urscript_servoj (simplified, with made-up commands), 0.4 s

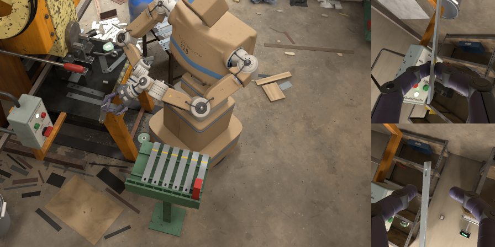R joints 48 28 -84 108 46 -63 -75, 535 -119 103, 90 12 -42, -28 90 -33, 41, tips 0 -29 146, 0 29 147. L joints 73 -3 -54 74 -39 -56 17, 609 -64 243, 76 -41 -50, 18 88 -44, 0, tips 0 7 144, 0 -6 146. Torso joints 322. Base. Camera 1111 885 1655, -42 -37 -83, -71 70 5
right: servoj([0.8333, 0.4833, -1.4632, 1.8840, 0.7970, -1.0999, -1.3046])
right: rq_move(171)
right: set_thumb([0.000, -0.029, 0.146])
right: set_index([0.000, 0.029, 0.147])
left: servoj([1.2656, -0.0549, -0.9356, 1.2871, -0.6762, -0.9799, 0.2975])
left: rq_move(255)
left: set_thumb([0.000, 0.007, 0.144])
left: set_index([0.000, -0.006, 0.146])
set_torso([0.322])
set_base([0.000, 0.000, 0.0000])

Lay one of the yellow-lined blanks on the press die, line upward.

left: servoj([1.2565, -0.0768, -0.9225, 1.2759, -0.6653, -0.9972, 0.3234])
left: set_thumb([0.000, -0.019, 0.128])
left: set_index([0.000, 0.034, 0.117])
